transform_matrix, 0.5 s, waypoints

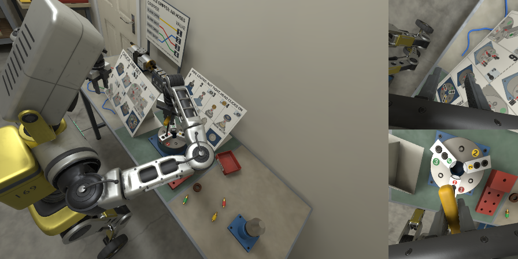R 438 -78 225, 1 0 -100, 43 -90 0, 17. L 309 270 212, 0 0 -100, 94 35 0, 43. Base. Camera 54 -445 820, 57 33 -75, 69 -69 21
right matrix: 0.902 0.432 0.006 0.438 0.432 -0.902 0.000 -0.078 0.005 0.003 -1.000 0.225; gripper: 0.017
left matrix: -0.354 0.935 0.000 0.309 0.935 0.354 0.003 0.270 0.003 0.002 -1.000 0.212; gripper: 0.043
base: 0.000 0.000 0.000

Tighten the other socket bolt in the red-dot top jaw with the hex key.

right matrix: 0.739 0.673 0.004 0.437 0.673 -0.739 0.002 -0.078 0.004 0.001 -1.000 0.218; gripper: 0.000
left matrix: -0.354 0.935 0.000 0.309 0.935 0.354 0.003 0.270 0.003 0.001 -1.000 0.212
